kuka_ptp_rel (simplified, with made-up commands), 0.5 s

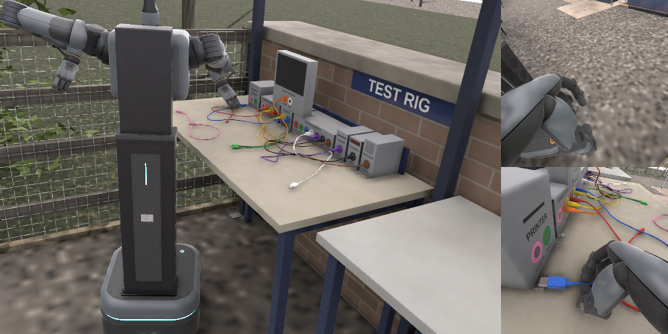R joints 72 21 -146 3 -48 97 -7, 612 -373 839, 15 -43 -89, -97 -22 -6, 0, tips 17 34 107, 24 52 109, 6 44 75, -13 40 66. L joints 97 110 -119 119 -87 101 44, 280 440 988, 5 47 -88, 97 19 16, 18, tips 17 -22 108, 26 -70 109, 6 -44 75, -13 -40 67. Torso joints 677. Base. Camera -1748 -220 1568, 91 -10 -41, -7 -99 7

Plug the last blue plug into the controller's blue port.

R: PTP_REL {A1 7.04, A2 6.44, A3 11.04, A4 14.90, A5 -11.43, A6 -1.97, A7 5.35}
R: SET_thumb({thumb_x 1.2, thumb_y 7.9, thumb_z -3.3})
R: SET_index({index_x -1.5, index_y -8.4, index_z -4.6})
R: SET_middle({middle_x 0.0, middle_y 0.5, middle_z -1.9})
R: SET_ring({ring_x 0.0, ring_y 0.0, ring_z -1.1})
L: PTP_REL {A1 -0.08, A2 0.12, A3 -0.08, A4 0.06, A5 -0.12, A6 -0.15, A7 -0.06}
L: GRIP(18.1)
SET_torso({t1 0.9})
